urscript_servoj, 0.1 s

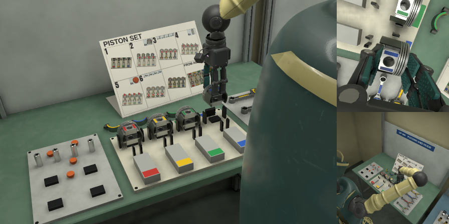R joints 135 39 26 115 -66 -50 -30, 664 -275 139, 0 0 -100, 98 -21 0, 45. Torso joints 740. Base. Camera -108 410 675, 72 -46 -52, -56 -82 -5
servoj([2.3533, 0.6723, 0.4458, 2.0135, -1.1597, -0.8706, -0.5204])
rq_move(153)
set_torso([0.740])
set_base([0.000, 0.000, 0.0000])

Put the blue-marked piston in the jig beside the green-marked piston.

servoj([2.3275, 0.6708, 0.4342, 2.0121, -1.1907, -0.8451, -0.5061])
rq_move(176)
set_base([0.000, 0.000, -0.0005])
